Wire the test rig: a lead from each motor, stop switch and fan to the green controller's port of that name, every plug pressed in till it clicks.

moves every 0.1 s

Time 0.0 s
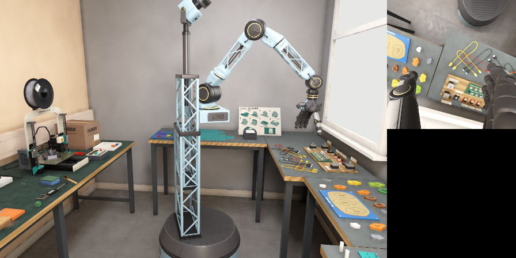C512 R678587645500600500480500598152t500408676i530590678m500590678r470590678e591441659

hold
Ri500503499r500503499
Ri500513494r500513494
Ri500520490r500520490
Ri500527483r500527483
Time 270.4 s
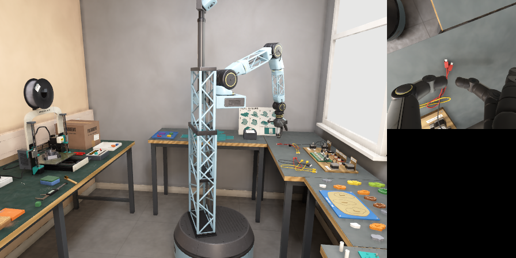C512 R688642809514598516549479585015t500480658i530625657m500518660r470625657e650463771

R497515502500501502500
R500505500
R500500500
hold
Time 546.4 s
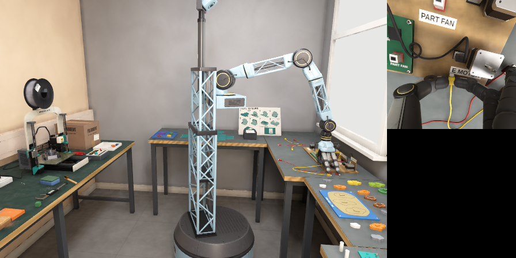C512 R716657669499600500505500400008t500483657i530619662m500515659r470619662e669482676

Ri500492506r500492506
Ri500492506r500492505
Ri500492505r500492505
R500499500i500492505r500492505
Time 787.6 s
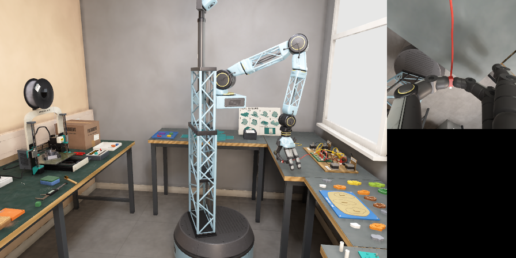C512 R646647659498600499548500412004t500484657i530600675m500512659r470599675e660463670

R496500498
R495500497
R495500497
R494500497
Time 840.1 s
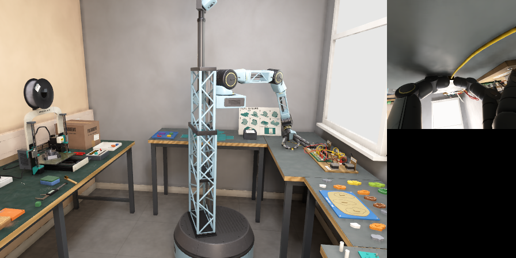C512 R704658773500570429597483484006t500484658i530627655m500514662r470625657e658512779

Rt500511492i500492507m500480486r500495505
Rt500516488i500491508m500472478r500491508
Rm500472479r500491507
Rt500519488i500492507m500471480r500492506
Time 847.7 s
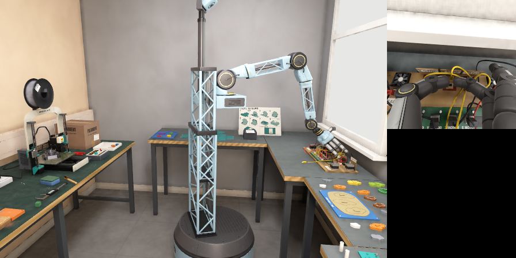C512 R761643710570570487486496401006t500484659i530593677m500513661r470593677e675484714

Rt500510494i500497501m500484491
Ri500500499r500500499
Ri500503499r500502499
hold
R500500500
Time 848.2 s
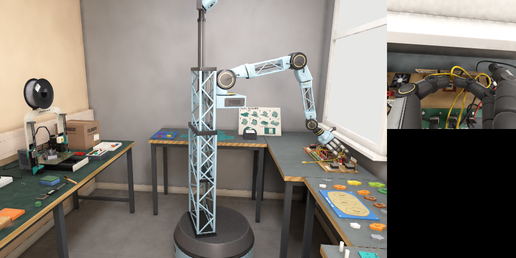C512 R761643710570570487486496401006t500484659i530593677m500513661r470593677e675485714

R498502501
R493508503498501500500
R490510504497501500500
R493506503t500511493i500501500m500483490r500501500
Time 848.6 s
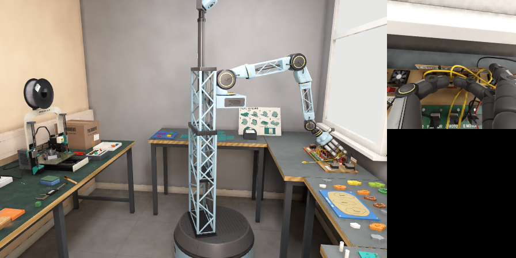C512 R759646711570570485485494401006t500484659i530594677m500513661r470594677e675486718

R498501500t500510494m500484491
hold
hold
hold
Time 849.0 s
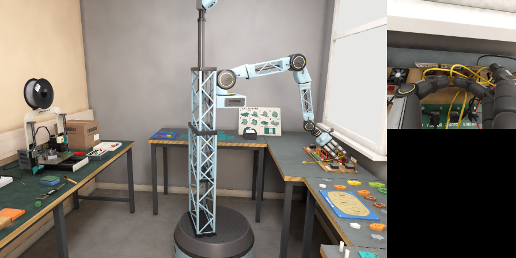C512 R758646711570570485485493401006t500484659i530595677m500513661r470595677e676487718

R500501500
hold
R500502501
R500502501
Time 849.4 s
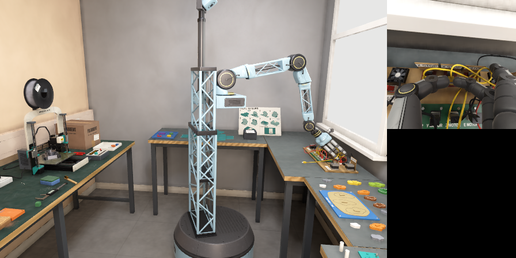C512 R759647711570570485485493401006t500484659i530595677m500513661r470595677e676487718

R499503500
R499503500
Rt500511493m500483489
Rt500513492m500480487
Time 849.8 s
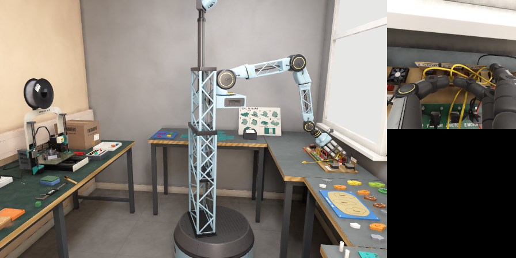C512 R758647711570570485485493401006t500484659i530595677m500513661r470595677e676488718

Rt500515491m500477485
Rt500517489m500475483
Rt500519487m500471479
R500502499t500520486m500470478
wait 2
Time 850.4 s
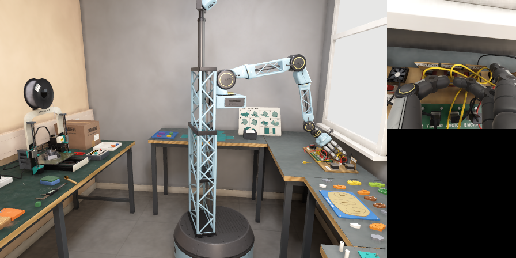C512 R758647711570570485485493401006t500484659i530595677m500513661r470595677e676488718

R500501499
R500502499
R500503499
hold
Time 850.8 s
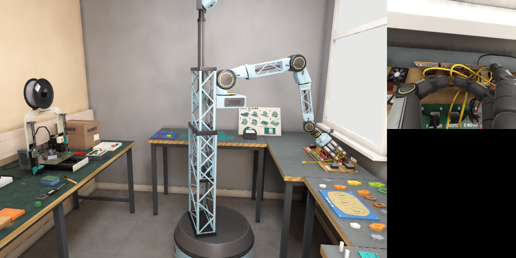C512 R758647711570570485485493401006t500484659i530595677m500513661r470595677e676488718

R499504500
hold
hold
hold
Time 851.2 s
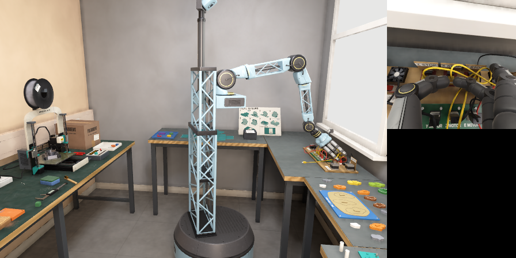C512 R758648711570570485485493401006t500484659i530595677m500513661r470595677e676488718

R500505500
hold
R499506500
hold
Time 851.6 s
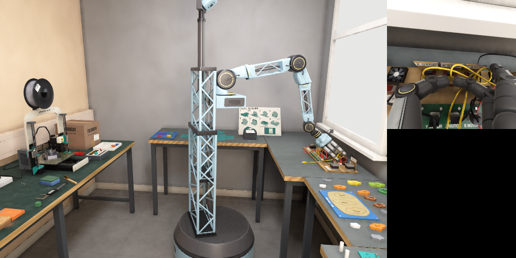C512 R758648711570570485485493401006t500484659i530595677m500513661r470595677e676489718

hold
R500505500
hold
hold
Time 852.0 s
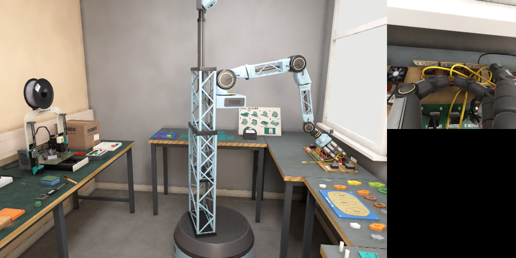C512 R758649711570570485485493401006t500484659i530595677m500513661r470595677e676489718

R500501500t500520487i500500499m500470479
R500499500t500515490i500508496m500477485r500508496
R501499500t500506495i500520488m500491494r500520488
R499497501t500499498i500522486m500502498r500521487
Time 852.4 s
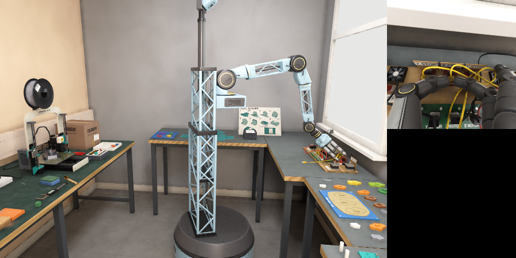C512 R758648711570570485485493401006t500484659i530608670m500513661r470607670e676489718

R493486502t500498499i500519487m500503499r500516489
R484473505i500512491m500504499r500513490
R473461507t500498500i500507494m500503501r500509493
R465456509r500506495e483450509
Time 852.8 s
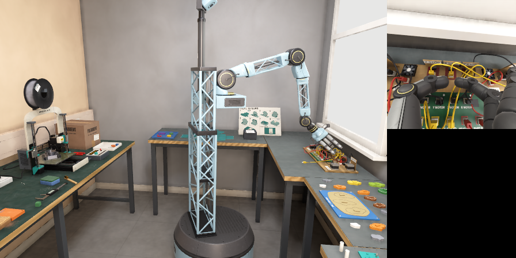C512 R750636713570570485485493401011t500482658i530623658m500516660r470623658e673478718

R461454507499499501500t500497500i500502498m500502500
R461458504497498503500t500498500
R471469501490494509500m500501500
R482480500484489515500
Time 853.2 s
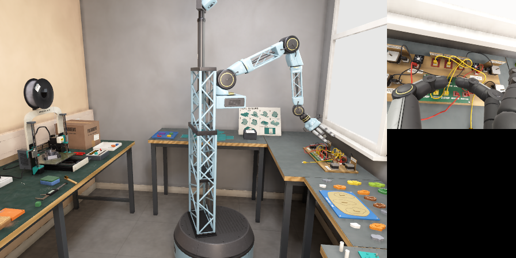C512 R736620714565574483493483402014t500480658i530624657m500518660r470625657e664458724

R489487501482486517500e480479546
R490490500484486517500e482487546
R491491498485487516500e482493551
R491492500486486517500
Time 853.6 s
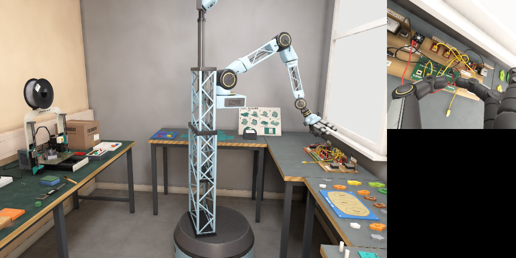C512 R731616714551583477520462410014t500480658i530624657m500518660r470625657e656451743

R491492501486485519500
R490492499485483521500
R490492498485480523500
R488493497486478524500
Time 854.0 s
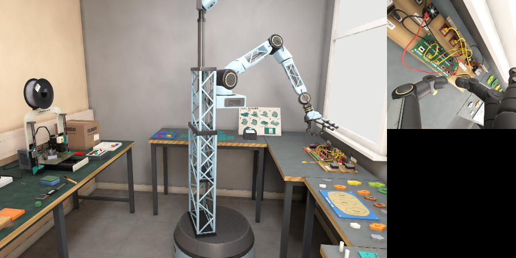C512 R726613714532590470556457429014t500480658i530624657m500518660r470625657e649453763

R488494495488477525500
R488496494489477526500
R488497494491476527500
R488498495494476527500
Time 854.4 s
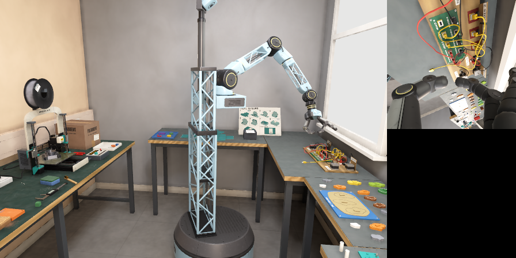C512 R720611711508593464589477461014t500480658i530624657m500518660r470625657e648456768

R487499493497476527500
R487500493499476526500
R487501493501476526500
R487501493504476527500
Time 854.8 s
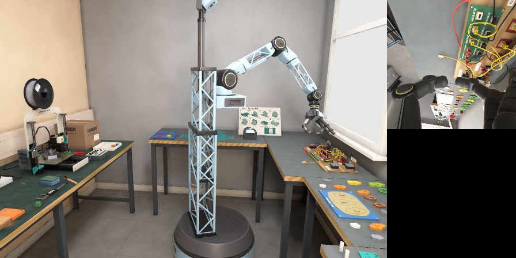C512 R713611708485591462599514497014t500480658i530624657m500518660r470625657e653457759

R486502491506477527500
R486504490509477526500
R485505490511477525500
R485506489514478524500
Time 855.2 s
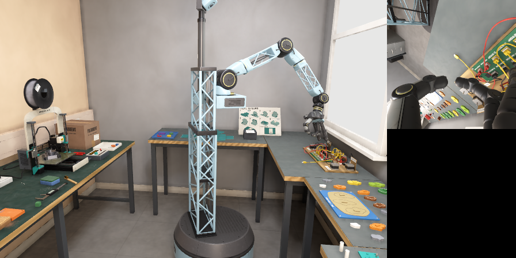C512 R707612704464586465581548534014t500480658i530624657m500518660r470625657e661460745

R486509489517479524500
R487512488519480522500
R488517486522482520500
R491520486525483519500
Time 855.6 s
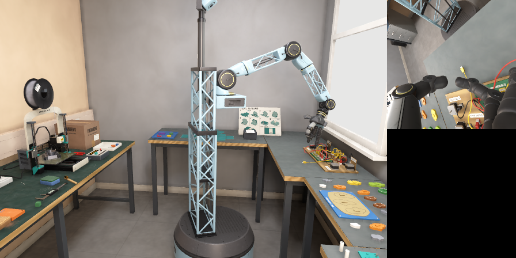C512 R701618699445580476548554569014t500480658i530624657m500518660r470625657e669468726

R495524485528484516500
R499528486530487513500
R502532486531490509500
R504536486532493506500
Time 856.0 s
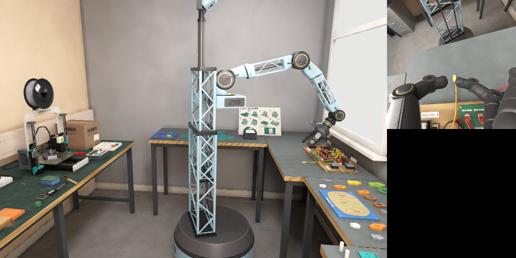C512 R701630694434575499524523594014t500480658i530624657m500518660r470625657e675484701

R504540486532497502500e503555440
R504544487530500500500e500558454
R503542492520501499500e500552474
R501536498509501499500
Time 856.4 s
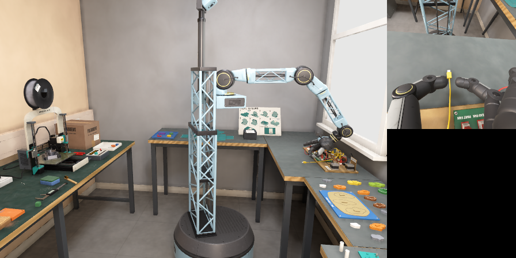C512 R702647690432569524523488597014t500480658i530624657m500518660r470625657e675508682

R500522501
hold
R500502500499501499500
R500501500
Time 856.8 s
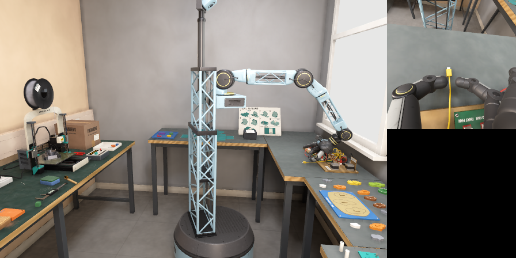C512 R702651691433570525523487596014t500480658i530624657m500518660r470625656e675512680

Rr500499501
R499502500
R494508501499499501500
R489515502499497502500
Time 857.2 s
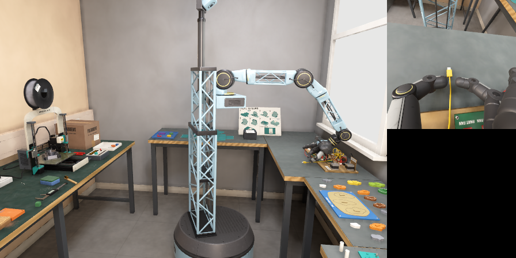C512 R701653691433571524521487597015t500480658i530624657m500518660r470625656e675512680

R489518502r500499501
R492516502
R496509500
R498504500
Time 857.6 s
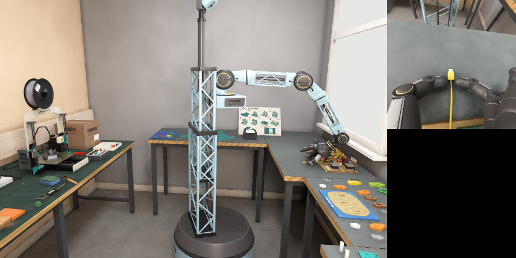C512 R698658691432570523520488597015t500480658i530624657m500518660r470624657e676516681

hold
hold
R499502500
R499503500
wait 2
Rt500503501m500497500
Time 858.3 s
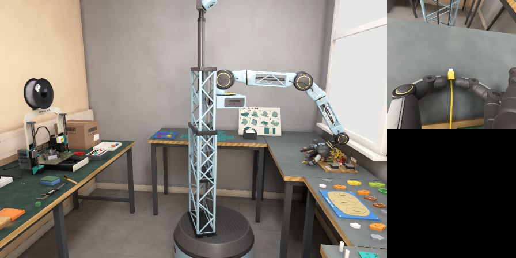C512 R698658691432570523520488597014t500480657i530624657m500518660r470624657e676517681

Rt500504501m500495500
Rt500504500m500495500
R499502501500500501500t500504500m500495500
Rt500501500m500498500
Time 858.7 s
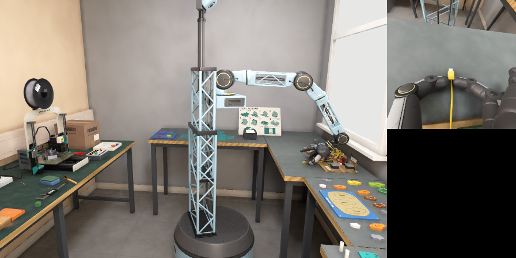C512 R698658691433570523520488597007t500484658i530624657m500514661r470624657e676517682

Rt500505497i500497503m500489494r500497503
Rt500512492i500494505m500478486r500493506
Rt500518489i500493506m500471479r500493506
Ri500492506r500493506
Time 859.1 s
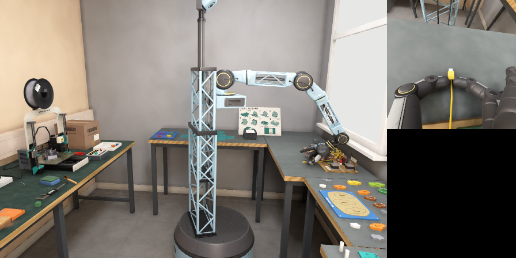C512 R698658691433570523520487597006t500484658i530619661m500513661r470622659e676517681

Rt500518488i500492506m500470479r500492506
R499500500t500519488i500492506
R498497500i500492505r500492506
R498492500t500520487i500492505r500492506
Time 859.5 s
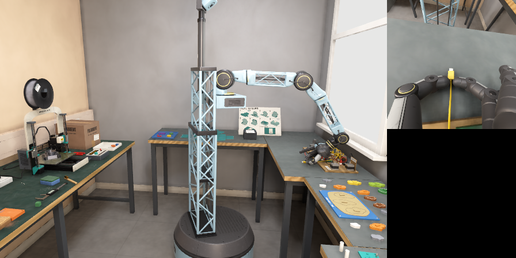C512 R698657691433570523520487597006t500484659i530610668m500513661r470617663e675516681

R499486500i500492505m500470478r500492506
R500485500i500492505r500492505
Rt500517489i500491504m500474483r500492505
Rt500514491i500492504m500478487r500492505
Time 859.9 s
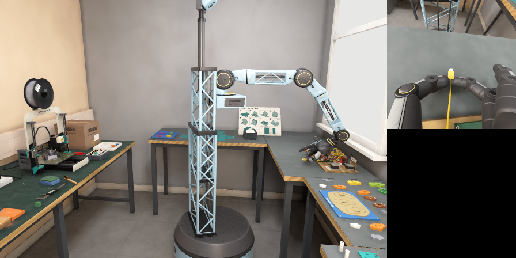C512 R698653691432570523520488597006t500484659i530600674m500513661r470607670e675511681

Rt500511494i500493503m500484491r500492505
Ri500495502r500492504
R500503500i500498501r500495502
R500511500
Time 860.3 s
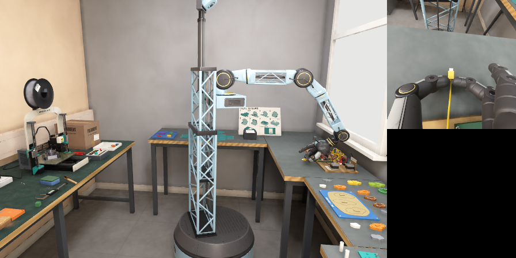C512 R698653691432570523520488597006t500484660i530593677m500513661r470598675e675512681

R500515500i500501499r500497501
R500513500t500512492m500482489
R500511501t500510493i500504498m500484490r500498501
R500509502t500505495i500514493m500492494r500508496
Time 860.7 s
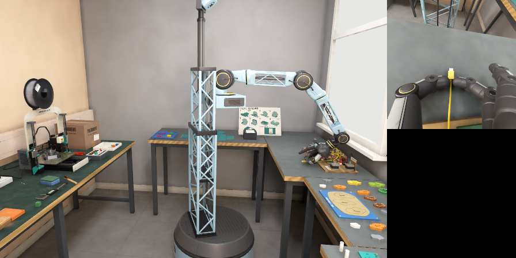C512 R698656691433570525519483597006t500484660i530594676m500513661r470600674e675516679

Rt500498498i500523487m500502498r500511494
Rt500496499i500519488m500505499r500517489
Rt500496499i500516489m500506500r500514490
Ri500511491r500510493
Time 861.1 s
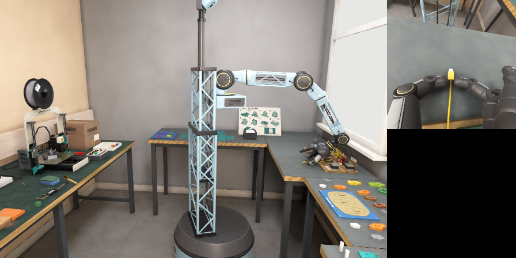C512 R698658691433570525520485597012t500481658i530618663m500517660r470616664e675517680

Rm500502500r500511491
Rr500512489
Rt500499501i500505496r500509491
Ri500505496r500507493
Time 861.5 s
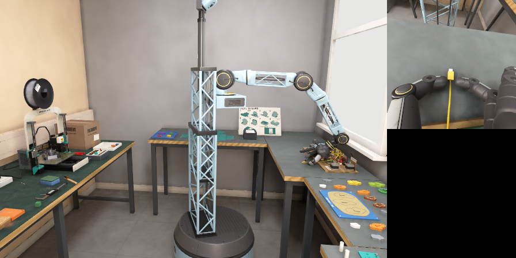C512 R698658691432570523520487597015t500480657i530620661m500518660r470629653e676517681

R499501500r500503497
R498501500r500499500
Rr500497502
Rt500499501r500497503
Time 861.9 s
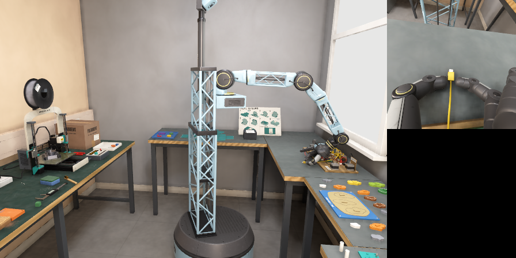C512 R698658691432570523520488597015t500480657i530625657m500518660r470628654e676516681

Rr500499501
Rr500499501
Rr500498502
Rt500503501m500497500r500498502
R499502500t500504500m500495500
Rt500504500m500495500
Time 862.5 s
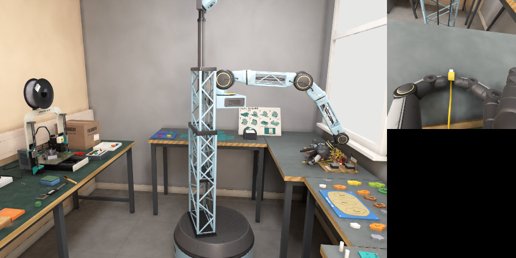C512 R697658691432570523520488597009t500482658i530625657m500515660r470625656e676517681

Rt500504500m500495500r500499501
R499500501t500498500m500499500
R499496501t500502499i500499501m500494497r500497503
R499491501i500497502r500496504
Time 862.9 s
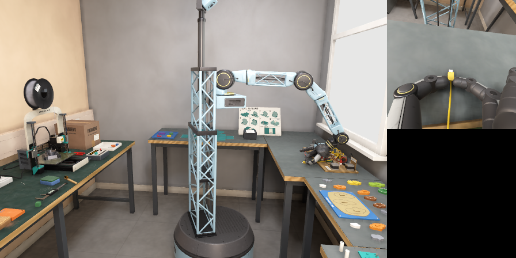C512 R697657691432570523520488597007t500483658i530624657m500513660r470624658e676516681

R500485500i500496503m500495497r500495505
R501485500t500504498i500495504m500494497r500493506
Ri500493506m500493497r500495504
Rt500505497i500492506
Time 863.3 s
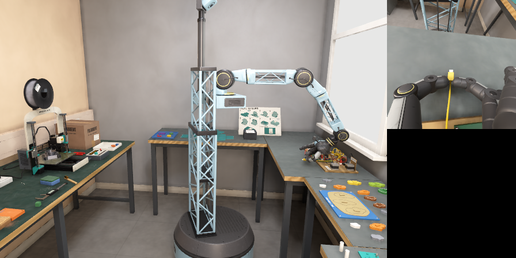C512 R697653692432570523520488597006t500483658i530617663m500512660r470617664e675511681

R500500500t500506497i500492506m500492496r500496503
Ri500494504m500491495r500494504
Rt500507497i500493504m500490495r500494504
R500498501t500507496i500494504m500489494r500494504
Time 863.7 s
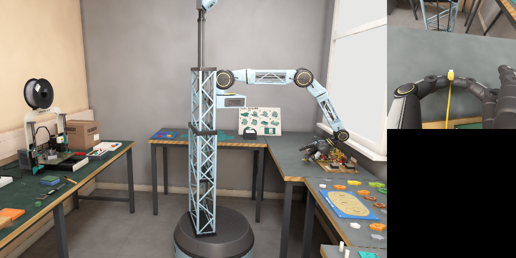C512 R697653692432570523520488597006t500483658i530608669m500512660r470611668e675511681

R502487505500500498500t500508496i500493504m500488494r500493504
R505475509500500494500t500509495i500493504m500487493r500493504
R507467514500501489500r500494503
R508467518501503484500i500495503m500486492r500493504e489439494
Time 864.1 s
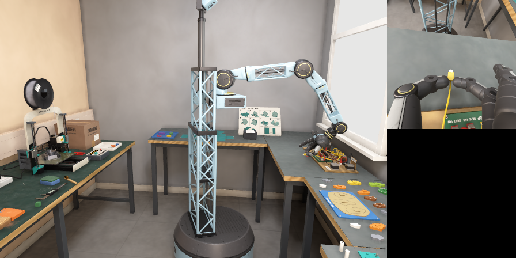C512 R700642696441577523520486597006t500483659i530601673m500512660r470603672e674497681

R510470521500503480500t500510494i500496502m500485491r500493503e484436492
R511473523499503478500r500496502e482438497
R512476525499503476500t500511494i500500499m500484491r500499500e481442502
R513479526498502474500t500511493i500503498m500483490r500503499
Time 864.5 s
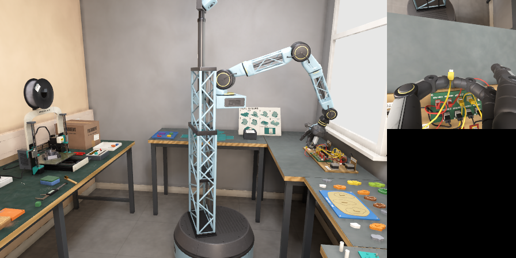C512 R706632707471592524518480596006t500483659i530598674m500512660r470598674e667471681

R513482527497502474500t500512493i500504498r500504498
R514485527495503474500i500505498m500482489r500504498
R515488526494503473500t500513492m500481488r500503498
R515490526494502473500
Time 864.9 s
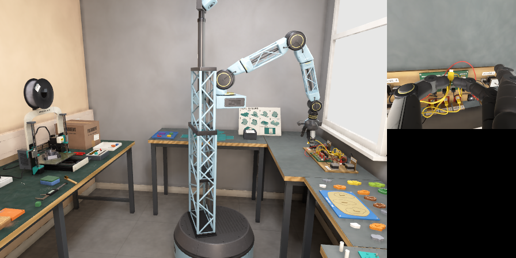C512 R712626718509598518514481597006t500483659i530604672m500512660r470603672e661454688

R517494525493502474500
R519498525492502475500t500514491m500479487e503494556
R522503525491503475500e508506557
R523510523490503475500t500515490i500498501m500478486r500499501e513521558
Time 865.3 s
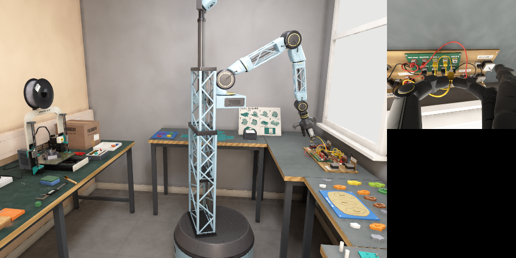C512 R722625728544589507511487599006t500483659i530604672m500512660r470603672e661451708

R523517519489503476500e516533560
R519528516489502479500t500516490i500497501m500477485r500498502e518546556
R515536512490502481500e519556550
R509538505494502488500t500517489i500498501m500476484r500497501e515553539
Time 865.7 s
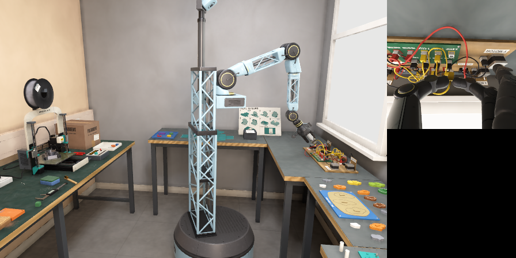C512 R730637734568573494512497599006t500483659i530600673m500512660r470602673e668468730

R505533501e510540523
R502521500499500498500t500518488i500498501m500475483r500498501e506523509
Rt500517488i500497501m500476484r500498501
R500502500i500496502r500496502
